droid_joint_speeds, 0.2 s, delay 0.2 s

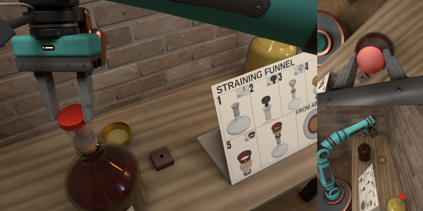R joints -25 -1 89 20 102 66, 525 297 374, -29 24 -93, 63 78 0, 48. Camera 236 294 619, 63 -34 -70, -54 -84 -7

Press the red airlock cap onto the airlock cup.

[0.01, 0.00, 0.00, 0.02, -0.01, -0.01, 0.38]
